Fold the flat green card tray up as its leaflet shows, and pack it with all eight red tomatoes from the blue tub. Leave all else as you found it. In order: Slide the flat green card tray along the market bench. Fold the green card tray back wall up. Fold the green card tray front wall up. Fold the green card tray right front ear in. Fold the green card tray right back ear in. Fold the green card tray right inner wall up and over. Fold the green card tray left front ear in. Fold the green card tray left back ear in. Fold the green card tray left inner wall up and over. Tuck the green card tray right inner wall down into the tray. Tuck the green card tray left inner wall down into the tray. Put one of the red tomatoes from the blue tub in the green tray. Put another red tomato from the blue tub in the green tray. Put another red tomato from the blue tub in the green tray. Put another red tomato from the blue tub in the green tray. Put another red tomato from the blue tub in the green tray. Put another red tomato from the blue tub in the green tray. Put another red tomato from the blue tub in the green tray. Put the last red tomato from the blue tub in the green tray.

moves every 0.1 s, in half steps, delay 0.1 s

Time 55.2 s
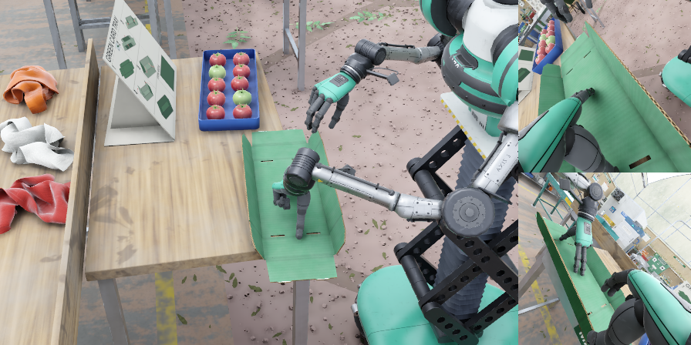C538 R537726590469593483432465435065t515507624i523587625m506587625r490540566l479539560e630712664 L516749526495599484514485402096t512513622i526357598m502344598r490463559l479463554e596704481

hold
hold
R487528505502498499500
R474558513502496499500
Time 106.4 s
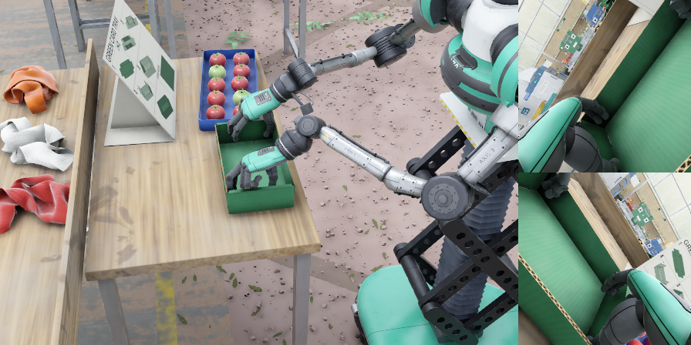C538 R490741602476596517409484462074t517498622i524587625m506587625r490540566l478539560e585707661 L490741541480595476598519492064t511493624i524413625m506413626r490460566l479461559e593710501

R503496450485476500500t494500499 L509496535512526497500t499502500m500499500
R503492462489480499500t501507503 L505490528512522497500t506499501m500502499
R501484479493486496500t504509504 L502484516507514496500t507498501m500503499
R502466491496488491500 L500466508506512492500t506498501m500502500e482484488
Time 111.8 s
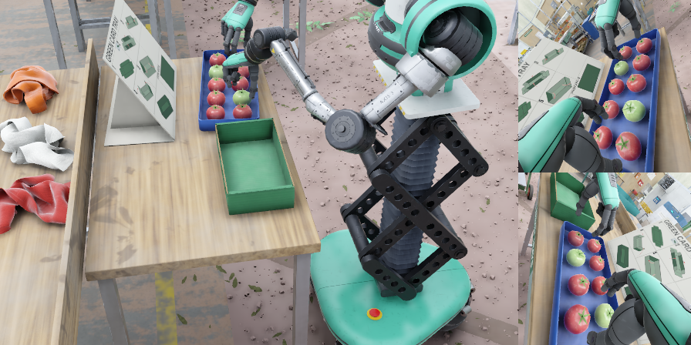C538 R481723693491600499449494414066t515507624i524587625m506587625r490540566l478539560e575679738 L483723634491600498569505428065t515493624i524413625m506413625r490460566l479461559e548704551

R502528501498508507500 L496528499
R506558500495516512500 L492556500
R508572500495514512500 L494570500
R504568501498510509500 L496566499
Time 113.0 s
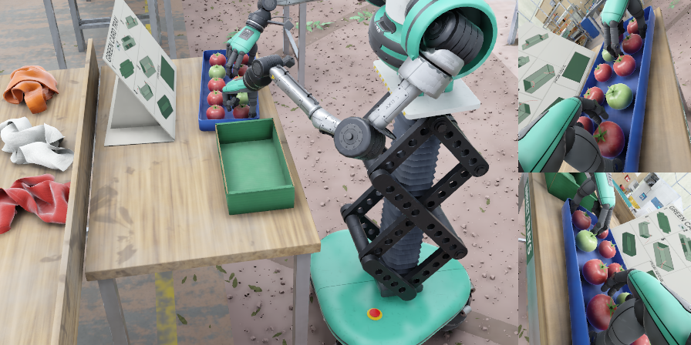C538 R482743692483599497442488419066t515507624i524587625m506587625r490540566l478539560e583690733 L482742633492600499569505428065t515493624i524413625m506413625r490460566l479461559e554709551

hold
R500498500 L499498498
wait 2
L500500500
hold
Rt500505500i500494500m500494500 Lt500495500i500506500m500506500
Rt500511500i500488500m500489500 Lt500489500i500512500m500511500
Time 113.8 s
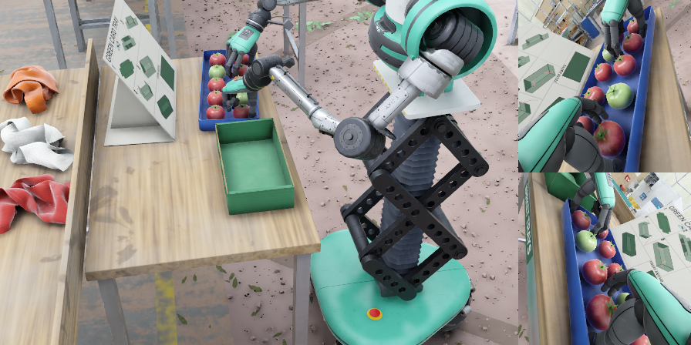C538 R482743692483599497442488419065t515507624i524587625m506587625r490540566l478539560e583689733 L482742633492600499569505428065t515493625i524413625m506413625r490460566l479461559e554709551

Rt500512500i500487500m500488500 Lt500489500i500513500m500512500
Rt500511500i500489500m500489500 Lt500489500i500511500m500512500
Rt500499500i500501500m500500499 Lt500502500i499499500m500505500
Rt501505499i500500499m500500499r500500499l500500499 Lt501498499i499501499m500500499
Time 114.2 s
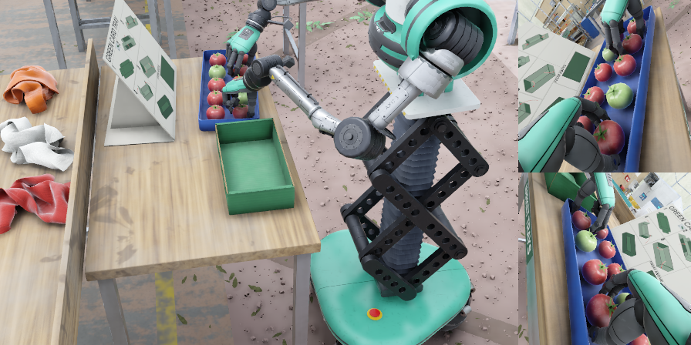C538 R482743692483599497442488419047t515514625i524576626m506576626r490540566l478539560e583689733 L482742633492600499569505428047t514486625i525424626m506426626r490460566l479461559e554709551

Rt501510499i499498500m500498499r500500497l500500497 Lt501492499i499503499m500501499r500499498l500500499
Rt501511498i499495499m500496499l501500497 Lt501487498i499506499m500503498r500500497l501500497
R499486498t501509499m500495499r500500497 L500488500r500500497
R499462498t500511499i500492499m500493499r500500497l501501498 L500472500t500488499i499508500m500506499r500500497l501499497
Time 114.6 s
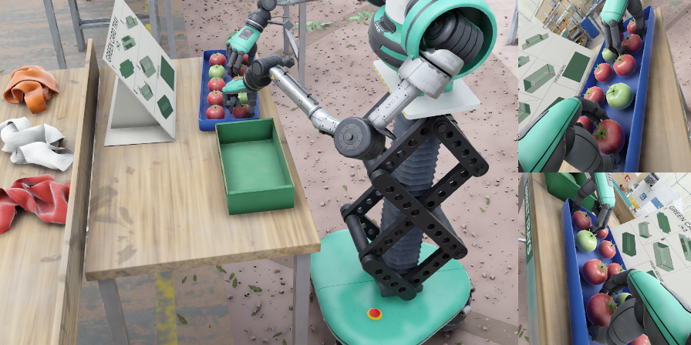C538 R482743692483599497442488419046t515516624i523577625m506577625r490540564l479540557e583689733 L482742633492600499569505428045t515485624i524423625m506425625r490460564l479461557e554709551

R502434499l501501498 L500452500t500489499r500500497
R501412498r500500497l500500498e500474515 L502436499501498502500r500500497l500500498
R506416474500498500500l500500498e491472515 L501426489501496502500t501489499i500507499r500500497l500500498
R509436432500496500500r500501497l500500498 L503422472499494502500
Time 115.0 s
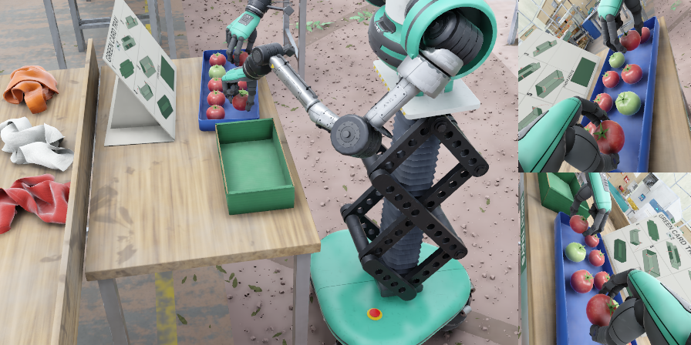C538 R482729692483598498442488419044t515516624i524575625m506575625r490540560l479540554e583686735 L482732633491600499569506428044t514484624i524425626m506427625r490460561l479460554e552707551

R514464395 L502438444499494502500m500504499r500499497l500499498
R515484376500498500500t501511498r500501498l500501498 L503466417501494502500
R518496369500496500500 L505492400501494502500
R518500371e435488496 L508502395501496502500r499499499l500499499
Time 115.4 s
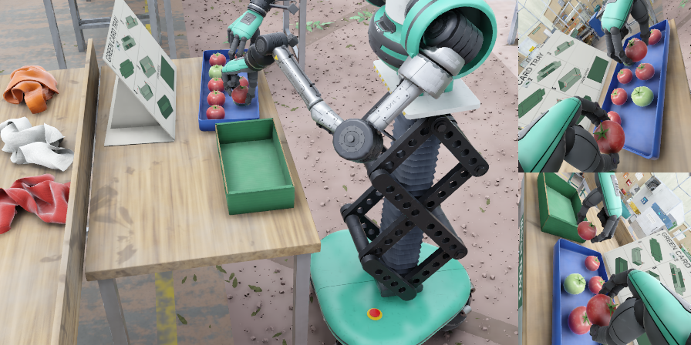C538 R485722670483599498444489418044t515516624i524575625m506575625r490541558l478541552e577681737 L482721620489599499572507431043t514484624i524425626m506427625r491459557l479459552e552705543

R517502376r500501499l500501499e437536473 L506502395501496502500
R515502374e441582447 L506502397501494502500
R516500370498498501500e442598426 L506504397r500499499
R516498370499496502500r499501499e442592412 L506502395499496502500
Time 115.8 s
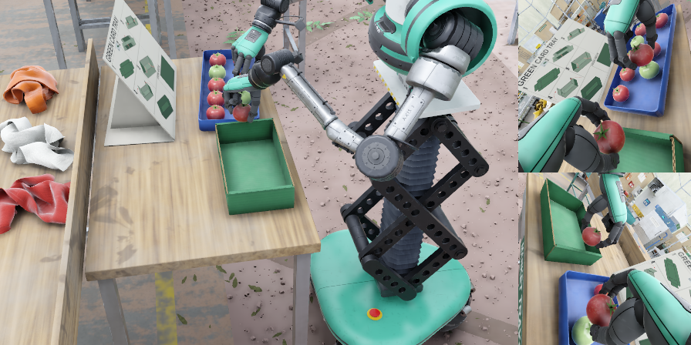C538 R489723644483599498445489417044t515517624i524575625m506575625r490542557l478542551e563686732 L484722598487599499575509434043t514484624i524425626m506427625r490458557l478458551e561706528

R516500370 L506502395499494502500
R516502372500498500500 L506504395501494502500
R517500374500498500500 L506502397501494502500
R517500374500496500500 L506502395501494502500
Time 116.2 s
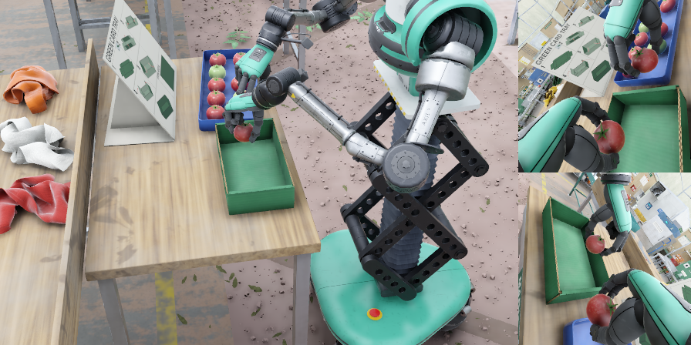C538 R492723617483599498447489416043t515517624i524575625m506575625r490542556l478542551e551704712 L485722576485599498577510437043t514484624i524425626m506427625r490458556l478458551e573702514

R517502374 L506502397
R517502376 L505504400501496502500
R516500386498498501500 L505504410501494502500
R514500403 L505502424
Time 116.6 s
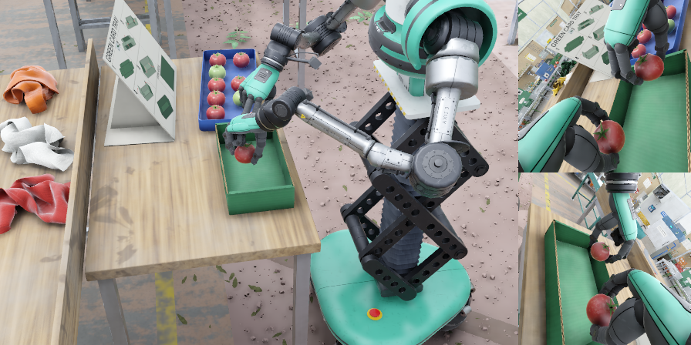C538 R496724591483599498448489415043t515517624i524575625m506575625r489542556l478542551e542711689 L486723555483599498579512440043t514484624i524425626m506427625r490458556l478458551e584695503

R510500433 L504500451498498501500
R505500470 L501498479498498501500
Rt502511499r500501500
R499498504500498500500
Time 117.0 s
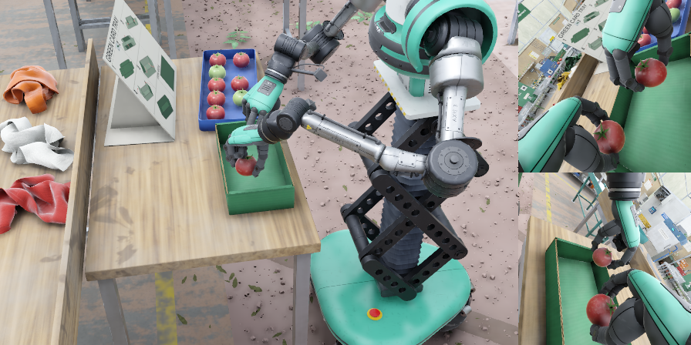C538 R497724579483598497449489415043t515517624i524575625m506575625r489542556l478542551e539712676 L487723546483598497580512441043t514484624i524425626m506427625r490458556l478458551e589691499

Lt502489499i498507499r500499499
hold
R501516502 L499516498
R503546505 L499544498
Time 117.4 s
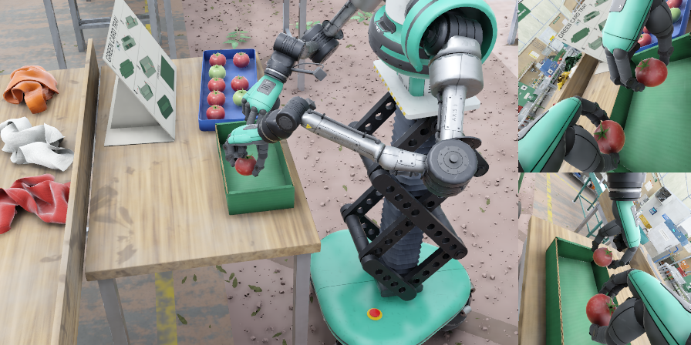C538 R497724579483598497450489414043t516517624i524575625m506575625r490543556l478542551e539712676 L487723546483598497580512441043t515484624i523425626m506427625r490457556l478458551e589691499

R504568507 L499568498
R503574505 L498572501
R501566502 L500564500
R500554500 L500552500
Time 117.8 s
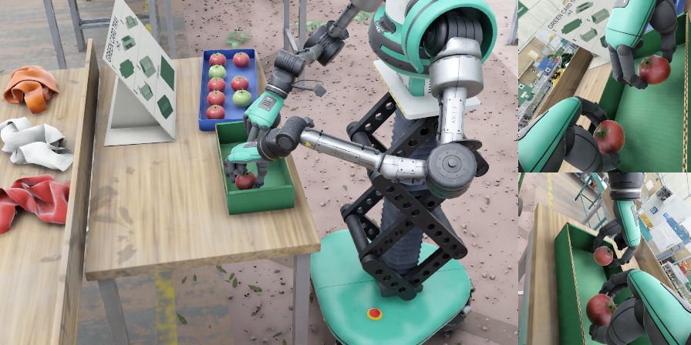C538 R498737580483599497450489414043t516517624i524575625m506575625r490543556l478542551e544714679 L486737546483598497580512441043t515484624i523425626m506427625r490457556l478458551e591694501

R500534500 L500534500
R501514502 L500516500
R501504502 Lt501487498i500509498m500505499
hold
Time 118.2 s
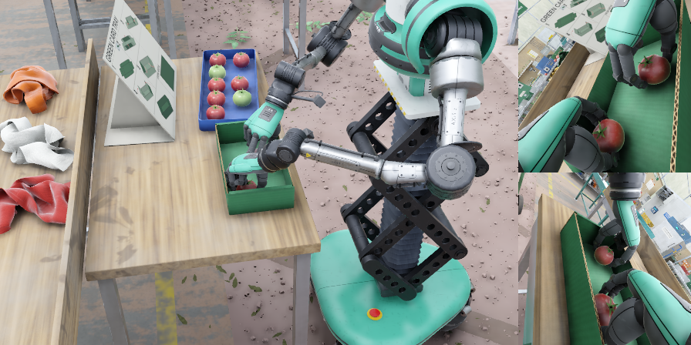C538 R498743580483598497450489414043t516517624i524575625m506575625r490543556l478542551e546715681 L486743545483598497580512441040t515482624i523426626m506428625r490457556l478458551e592696503

hold
Rt500505500i499497500m500498500 L500500500502502499500t500494500i499505500m500502500
Rt500499500i500501500m500500501 Lt501500500i499500500m500499500
Rm500501500 L500498500500500500500t500501500i499499500m500499500
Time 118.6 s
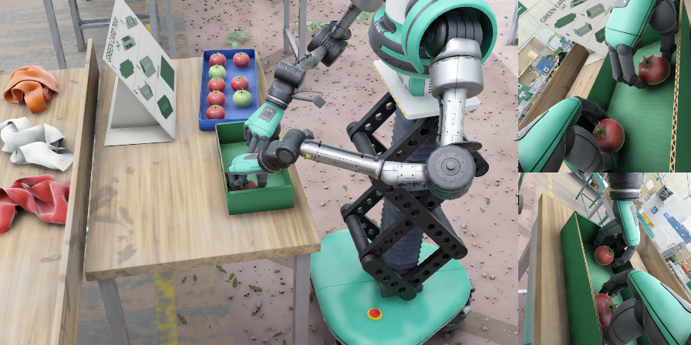C538 R498743580483598497450489414044t516516625i524575625m506575625r490543556l478542551e546715681 L486743546483598498580512441040t515482624i524426626m506428625r490457556l478458551e591696503

Rt500498500i500502500m500502500 Lt500502500i500498500m500498500
Rt500498500i500502500m500502499 Lt500502500i500498500m500497500
Rt500497500i500503500m500503500 Lt500502500i500497500m500497500
Rt500495500i500506500m500506500r500498503l500498503 Lt500506500i500493500m500489500r500502504l500501501
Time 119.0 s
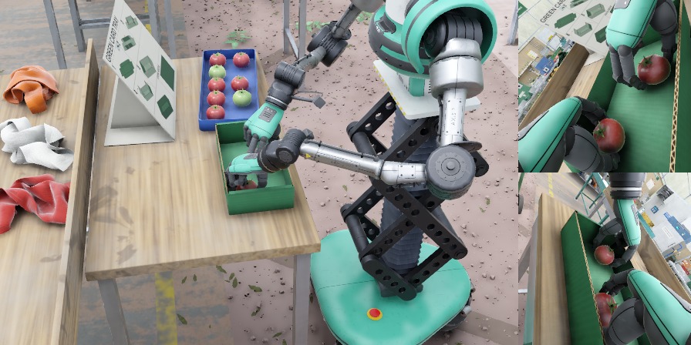C538 R498744580483598497450489414048t516514624i524578625m506577625r490543556l478542551e546715681 L486743546483598497580512441046t515485625i523423626m506426625r490457556l478458551e591696503

Rt500496500r500497504l500499503 Lm500488500l500502505
Rr500498506l500499503 L500500500t500503500m500489500r500502507l500501504
Rt500499500l501498504 Ll500501502
R500486500 L500488500r500500504l500500502
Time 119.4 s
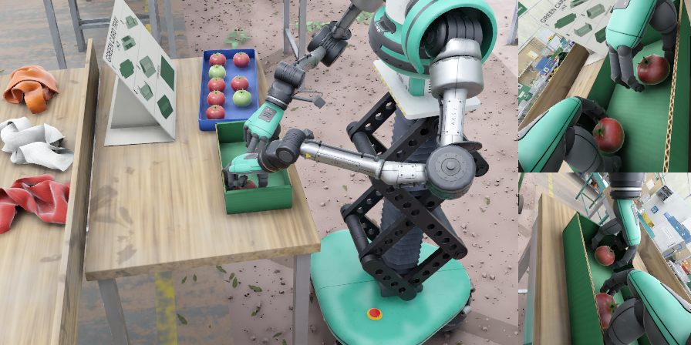C538 R498744580483599497450489414058t515510625i524583625m506583625r490540561l478541554e546715681 L486743546483598497580512441060t515490625i523417626m506414625r490460562l478460555e592696503

R500464500r500500502l501499503 L500466500r500500502
R502440499r500500502 L500444500m500500499r500500502l501500502
R502424499r500500502l501500502 L500432500r500500502l501500502
R494422518500498500500r500500502 L497426513500504500500m500503500
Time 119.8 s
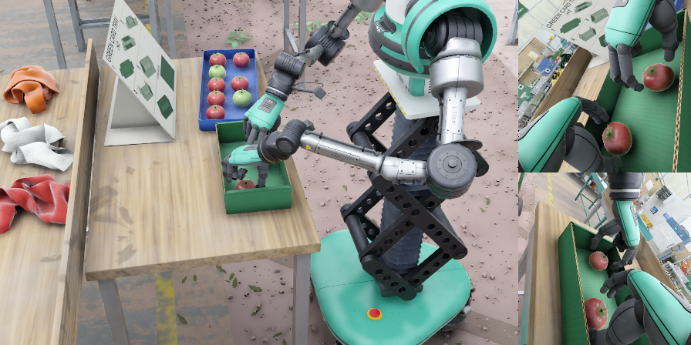C538 R498735580483598497450489414058t515510624i524583625m506583625r490540564l479539558e544715680 L486735546483598497580512441060t515490625i523417626m506413625r490460565l478460557e591694501

R480430551501496498500 L491426535499508498500m500503501
R468452583501494496500l500500501 L482442565498508499500m500503501l500501501
R460478608501494496500 L473472596498508501500
R455498621501494498500 L470492615498510501500
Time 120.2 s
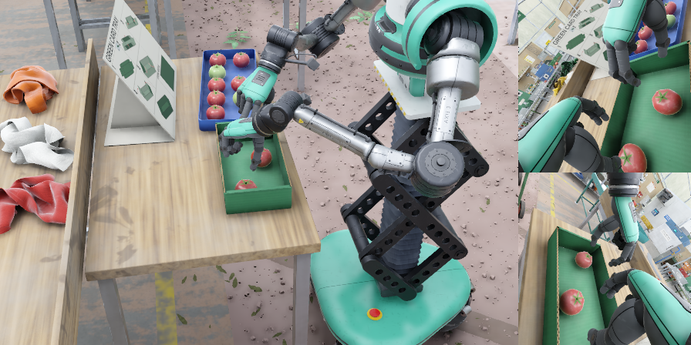C538 R493723592484599497452490413058t515510624i524583625m506583625r490540566l479539559e540711685 L484722555483599497577512437059t515490625i523417626m506416625r490460566l479461559e584693502

R454502624501494498500 L469500620498510501500
R455502621501494498500 L469500618498510501500
R455502619503494497500 L470502617498508501500
R453502622503494497500 L469500618500508500500
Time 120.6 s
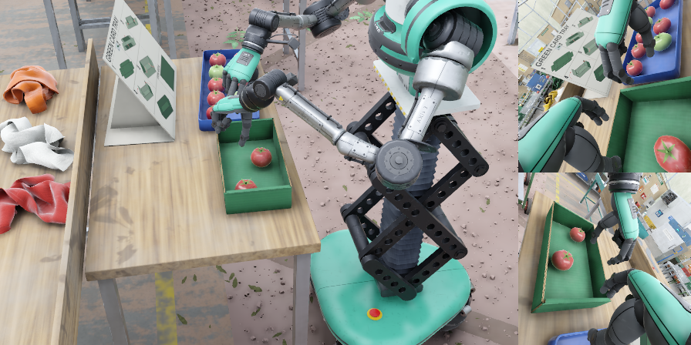C538 R484723617486599497456491411058t515510624i524583625m506583625r490540566l479539560e544704705 L477722580483599497572510432058t515490625i523417626m506416625r490460566l478461559e568700515

R453502622501494496500 L469502618500510500500
R455502621501494496500 L469500618499510502500
R455502621501494498500 L470502617499508502500
R455504619501494498500 L470504615500508500500
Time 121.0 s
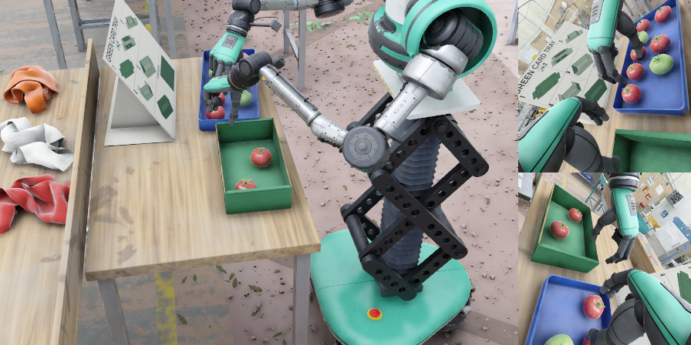C538 R474724643489599498460493409058t515510624i524583625m506583625r490540566l479539560e549696719 L470723604483599497568509427058t515490625i523417626m506416625r490460566l478461559e554702531

R455506619503494497500 L469506613500510500500
R458512610503494497500 L471510603499508502500
R464516592501496498500 L477516587501506502500
R477514562 L484516558501504502500
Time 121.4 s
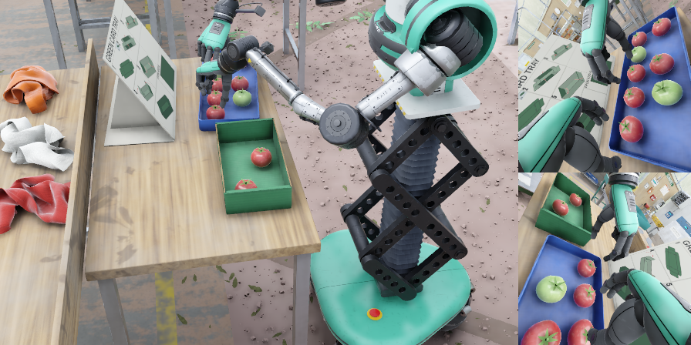C538 R465726667491600498463495407058t515510624i524583625m506583625r490540566l479539560e551690725 L464724627483599497563508423058t515490625i523417626m506416625r490460566l478461559e544699549

R491506527502498499500 L494510524
L499502502
hold
hold
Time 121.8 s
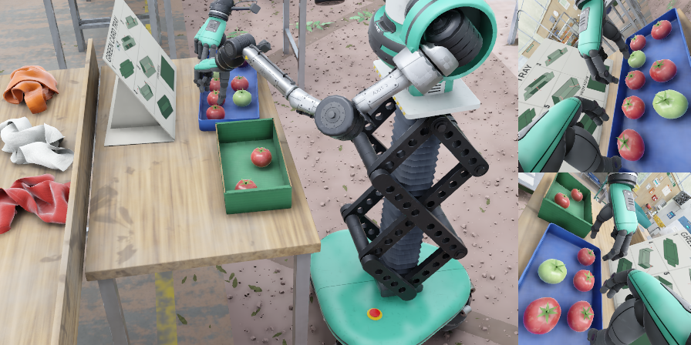C538 R463727672491600498464495407058t515510624i524583625m506583625r490540566l479539560e550689725 L462726633483598497562509422058t515490625i523417626m506416625r490460566l478461559e542698556

R500500500
hold
hold
R500500500
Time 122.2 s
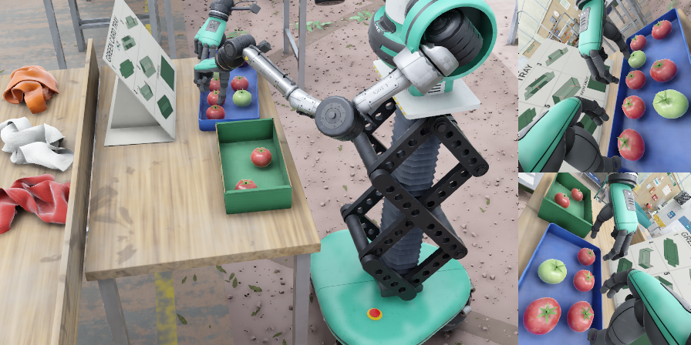C538 R463727672491600499464496407058t515510624i524583625m506583625r490540566l479539560e550689725 L462726632483598497562509422058t515490625i523417626m506416625r490460566l478461559e542698556

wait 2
R500500500
R502504499499502504500t500498500i500503500m500503500 L500504500500502500500t500503500i500497500m500497500
R508518500495508520500t500497500i500504500m500504500 L504522501499508498500
R514534498491512537500 L507544502498514499500t500503500i500497500
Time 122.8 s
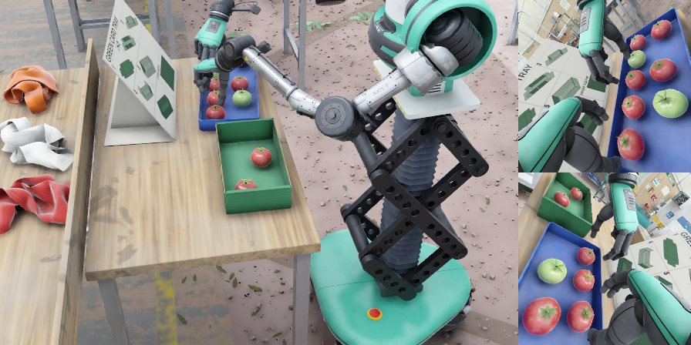C538 R462728672489599498463494407061t515509625i524585625m506585625r490540566l479539560e551689725 L462727632483598498561509421061t515491625i523415626m506415626r490460566l478461559e542698556

R516548498493512537500 L507554504498514501500m500499500
R512556499494508526500 L505554503498508501500
R504554499497504513500 L500550500
R500548500 L498540501
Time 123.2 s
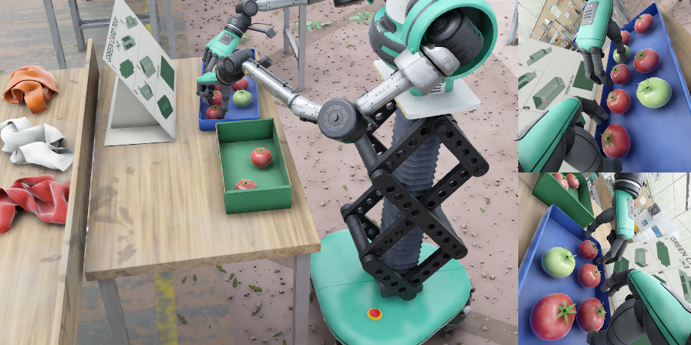C538 R465738672467594494459481411065t515507624i524587625m506587625r490540566l479539560e564692729 L464738633483598497555507417065t515493625i524413626m506413625r490460566l478461559e544700556

R498528499 L500524500
hold
hold
hold
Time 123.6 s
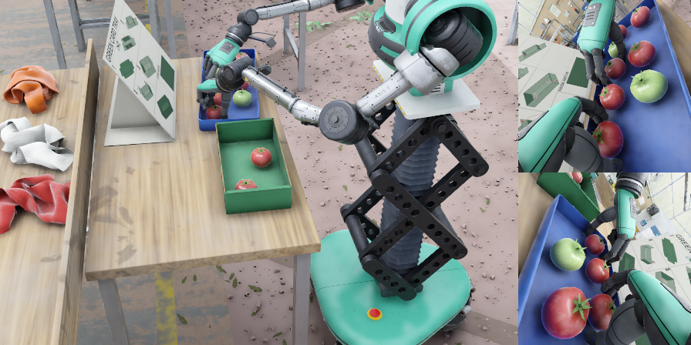C538 R464743672466594495459480411065t515507624i524587625m506587625r490540566l479539560e565695727 L463742633483599497555507417065t515493625i524413626m506413625r490460566l478461559e545701557

hold
hold
R500498500
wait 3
Rt500506500i500494500m500494500 Lt500495500i500505500m500506500
Rt500511500i500488500m500489500 Lt500489500i500510500m500511500
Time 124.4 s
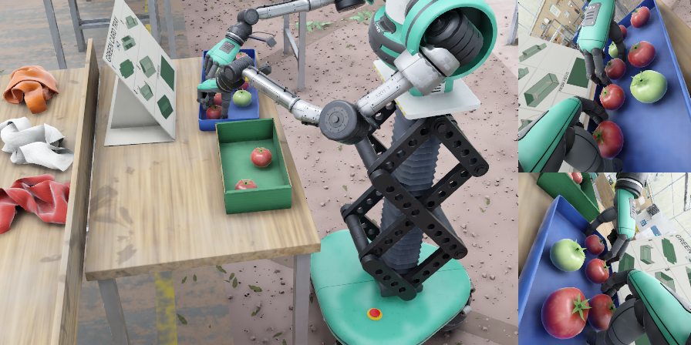C538 R464743672466594495459480411064t515507625i524587625m506587625r490540566l479539560e565695727 L463742633483599497555507417065t515493625i524413626m506413625r490460566l478461559e545701557

Rt500512500i500488500m500488500 Lt500489500i500511500m500512500
Rt500511500i500489500m500489500 Lt500489500i500512500m500511500
Rt500499500i499499500m500500499 Lt500502500i500502500m500500499
Rt500504499i499498499m500499499r500500499l500500499 Lt500497499m500501499r500500499
